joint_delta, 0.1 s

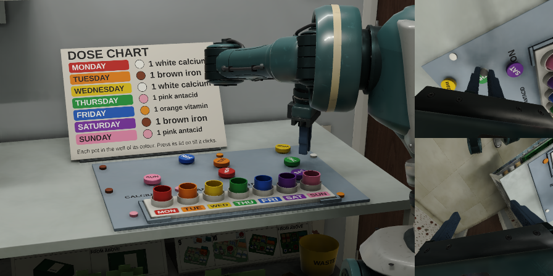R joints 95 40 -84 114 -83 96 -105, 396 -130 239, 0 0 -100, 0 100 0, 110. L joints 74 39 -87 82 -102 80 -64, 524 217 59, 1 0 -100, -95 30 -1, 17. Torso joints 414. Base. Camera -1117 333 641, 94 7 -32, 8 -100 1

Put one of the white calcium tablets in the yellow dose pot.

L496596503612501504516498 B500500500
